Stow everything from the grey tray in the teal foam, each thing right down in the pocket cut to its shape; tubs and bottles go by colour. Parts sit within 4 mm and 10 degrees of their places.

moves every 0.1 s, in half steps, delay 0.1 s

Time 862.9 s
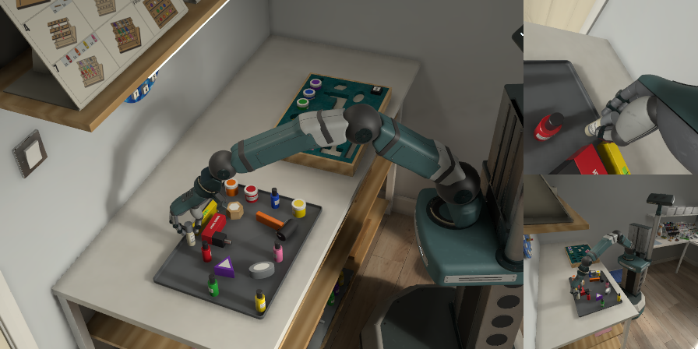C541 R431819559499600500400499496017t515528625i521560626m504559626e545742567

R500484500t501512497i500497498m500499498
R501464504t501512497i500495498m500497498
R512446521500504500500i499494498
R524438542500506500500t500506499i499496499m500496499
R538446569500512500500
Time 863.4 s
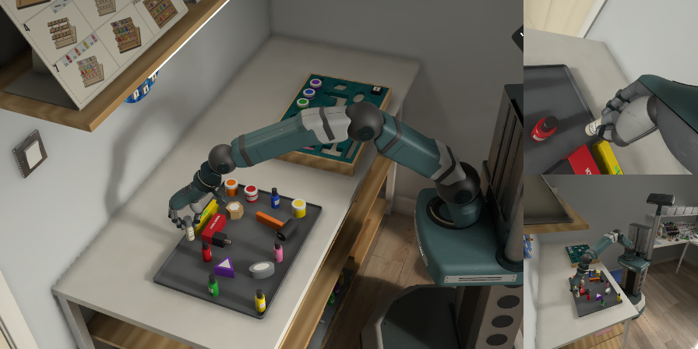C541 R433811562499600500400499498015t516531624i521561625m504560625e549738569

R547464589500516500500m500497499
R556480601499518498500
R557490605499518498500t500508498
R558494607502518499500t500509498i500495499m501497499
R556496607502518499500t500508498i500496499
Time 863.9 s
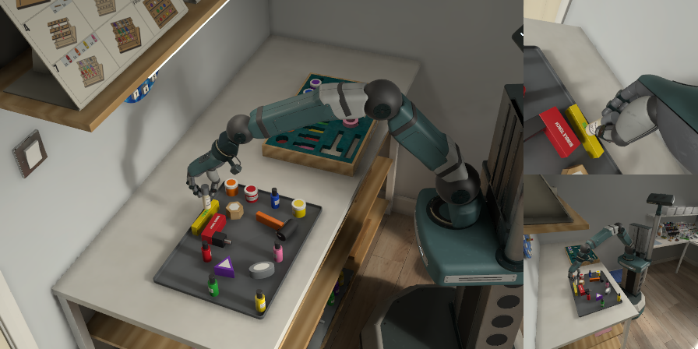C541 R446804585499600500401499512015t516530624i521561625m504560625e561728577

R558494607499520498500t500509498i500495499
R558494607499520498500t500510497i500494498m500496498
R559494608500520500500
R556496607500520500500
R558494607500522500500t500508498i499495499m500496499
